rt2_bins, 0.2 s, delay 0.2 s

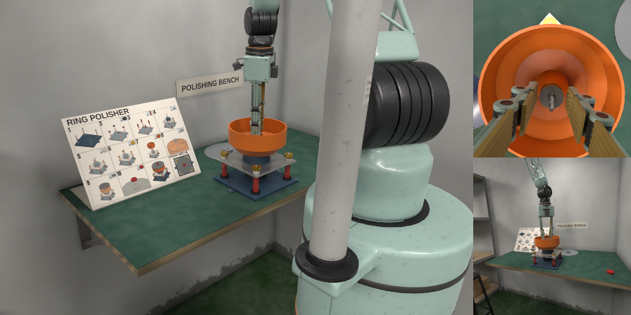R 611 -281 212, 0 0 -100, 58 -82 0, 45. Base. Camera -265 608 625, 68 -62 -39, -67 -74 1

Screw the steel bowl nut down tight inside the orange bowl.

0 128 128 128 128 128 191 190 128 128 128
